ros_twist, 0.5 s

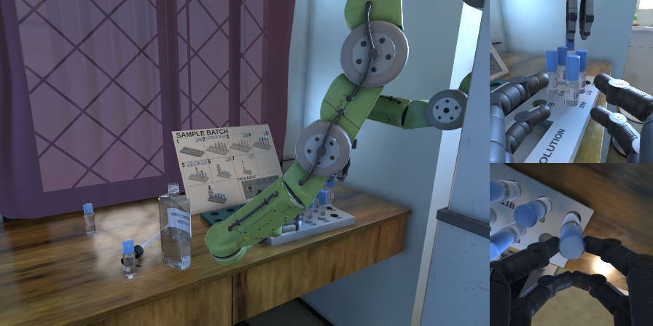R 423 -123 890, 0 1 -100, 46 -89 -1, 16, tips 18 -15 146, 18 17 146, -18 5 141, -18 -4 141. L 346 122 849, 35 -94 0, -94 -35 0, 42, tips 18 29 147, 18 -29 147, -18 -29 146, -18 28 146. Base. Camera -347 646 1206, 85 -47 -25, -48 -88 1

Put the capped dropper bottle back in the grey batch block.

right_twist: {linear: {x: 0.003, y: 0.001, z: -0.046}, angular: {x: -0.04, y: -0.01, z: -0.02}}
right_gripper: {position: 0.001}
right_thumb: {thumb_x: 0.000, thumb_y: 0.000, thumb_z: 0.000}
right_index: {index_x: 0.000, index_y: 0.000, index_z: 0.000}
right_middle: {middle_x: 0.000, middle_y: 0.000, middle_z: 0.000}
right_ring: {ring_x: 0.000, ring_y: 0.000, ring_z: 0.000}
left_twist: {linear: {x: 0.000, y: 0.000, z: 0.000}, angular: {x: 0.00, y: 0.00, z: 0.00}}
left_gripper: {position: 0.042}
left_thumb: {thumb_x: 0.000, thumb_y: 0.000, thumb_z: 0.000}
left_index: {index_x: 0.000, index_y: 0.000, index_z: 0.000}
left_middle: {middle_x: 0.000, middle_y: 0.000, middle_z: 0.000}
left_ring: {ring_x: 0.000, ring_y: 0.000, ring_z: 0.000}
cmd_vel: {linear: {x: 0.000, y: 0.000}, angular: {z: 0.000}}
